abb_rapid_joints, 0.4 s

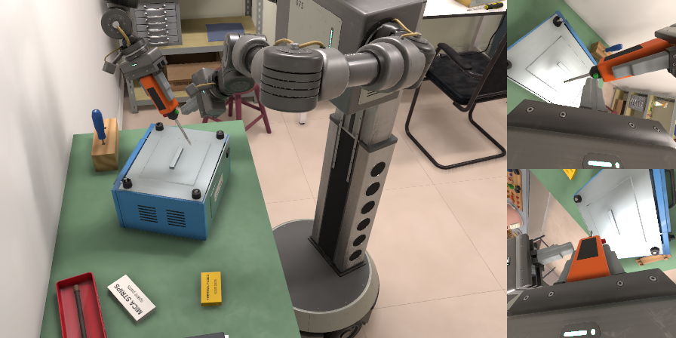R joints 107 25 -103 91 -65 40 129, 514 -100 353, -28 41 -87, 50 -71 -50, 42. L joints 107 16 -105 126 -45 -29 11, 474 -42 338, 41 -57 -71, -18 -81 55, 0. Torso joints 836. Base. Camera 838 907 1040, -38 -64 -67, -87 50 2
T_ROB_R: MoveAbsJ [107.0,25.2,-103.0,90.7,-65.1,40.2,128.8], vmax, fine, tool0;
T_ROB_R: g_MoveTo 41.9;
T_ROB_L: MoveAbsJ [106.5,16.1,-104.6,126.4,-45.1,-29.0,11.0], vmax, fine, tool0;
T_ROB_L: g_MoveTo 0.0;
Set_torso [835.6];
Set_base [0.0,0.0,0.0];

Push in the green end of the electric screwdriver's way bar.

T_ROB_R: MoveAbsJ [107.1,25.2,-102.9,90.8,-65.1,40.2,128.9], vmax, fine, tool0;
T_ROB_R: g_MoveTo 31.9;
T_ROB_L: MoveAbsJ [106.9,16.5,-104.5,127.3,-45.3,-29.0,11.5], vmax, fine, tool0;
Set_base [-0.1,0.0,0.0];
